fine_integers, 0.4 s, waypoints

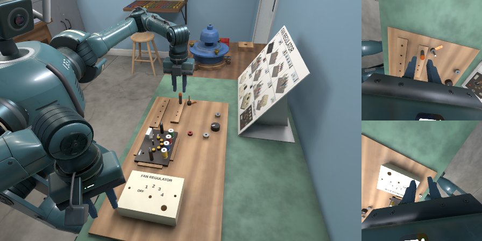R 353 -248 142, 0 0 -100, -77 -64 0, 30. L 400 288 95, 0 -1 -100, 100 0 0, 27. Base. Camera 560 -424 548, -17 74 -65, 98 20 -3
35331,-24768,14222,-28408,13347,80,3016,39953,28798,9481,22152,22158,-193,2666,0,0,0

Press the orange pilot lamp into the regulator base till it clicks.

35361,-24750,14224,-28413,13345,82,3016,40049,29005,9273,22148,22170,-136,2666,-16,-2,0
